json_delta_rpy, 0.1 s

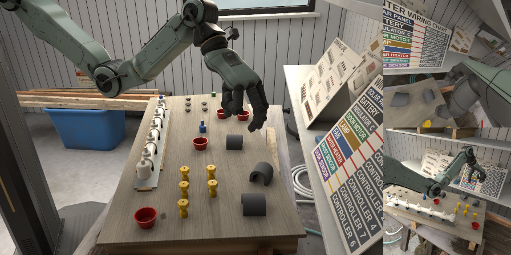R 609 -497 968, 0 1 -100, 34 -94 -1, 76, tips 20 8 149, 31 103 150, 8 104 150, -14 49 79. Base. Camera 356 -1098 1264, 19 88 -44, 97 -24 -7

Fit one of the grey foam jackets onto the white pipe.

{"arm": {"position": {"x": 1.5, "y": -4.0, "z": -2.2}, "rotation": {"roll": 0.0, "pitch": 0.0, "yaw": -4.0}}}
